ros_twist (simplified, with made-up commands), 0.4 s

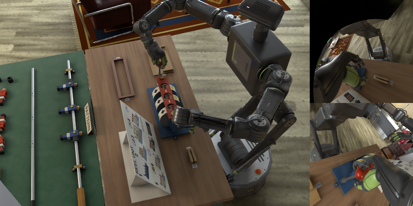R 440 -250 1067, 0 0 -100, -38 92 0, 44, tips 15 17 124, 24 76 125, 6 76 125, -10 40 66, -22 39 60. L 448 233 1099, 1 -1 -100, 82 57 0, 35, tips 15 -22 124, 24 -72 125, 7 -72 125, -10 -40 66, -21 -39 59. Base. Camera 884 1036 2392, -19 -60 -77, -94 35 -4

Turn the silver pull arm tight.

right_twist: {linear: {x: 0.000, y: 0.001, z: 0.002}, angular: {x: 0.00, y: 0.01, z: 2.00}}
right_gripper: {position: 0.044}
right_thumb: {thumb_x: 0.000, thumb_y: 0.000, thumb_z: 0.000}
right_index: {index_x: 0.000, index_y: 0.000, index_z: 0.000}
right_middle: {middle_x: 0.000, middle_y: 0.000, middle_z: 0.000}
right_ring: {ring_x: 0.000, ring_y: 0.000, ring_z: 0.000}
right_little: {little_x: 0.000, little_y: 0.000, little_z: 0.000}
left_twist: {linear: {x: 0.000, y: 0.002, z: 0.000}, angular: {x: 0.00, y: 0.00, z: 0.00}}
left_gripper: {position: 0.035}
left_thumb: {thumb_x: 0.000, thumb_y: 0.000, thumb_z: 0.000}
left_index: {index_x: 0.000, index_y: 0.000, index_z: 0.000}
left_middle: {middle_x: 0.000, middle_y: 0.000, middle_z: 0.000}
left_ring: {ring_x: 0.000, ring_y: 0.000, ring_z: 0.000}
left_little: {little_x: 0.000, little_y: 0.000, little_z: 0.000}
cmd_vel: {linear: {x: 0.000, y: 0.000}, angular: {z: 0.000}}
